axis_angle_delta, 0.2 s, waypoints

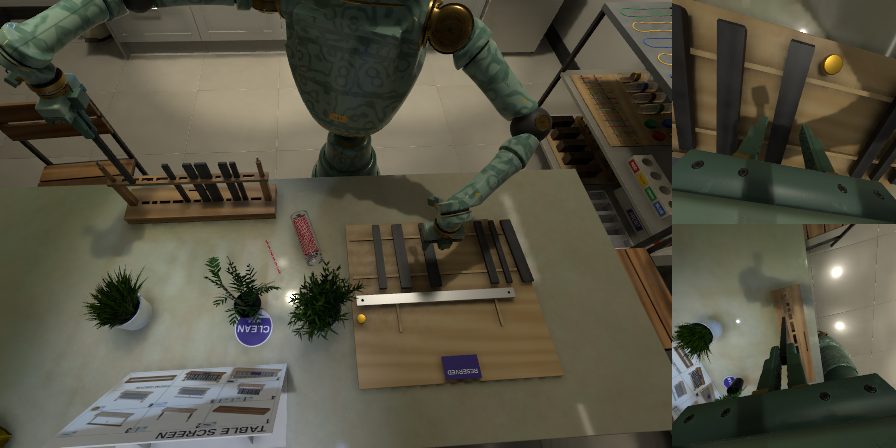R 539 -509 385, 2 0 -100, -92 -39 -2, 9. L 380 397 75, 0 2 -100, -39 92 2, 45. Base. Camera 899 243 1013, -46 -14 -88, -34 94 2

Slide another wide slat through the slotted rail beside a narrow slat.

right position: -1.3 -0.5 -0.1; rotation: 0.93 0.37 0.04 0.1; gripper: 0.0
left position: -0.1 0.0 -2.6
base: 0.0 0.0 0.0
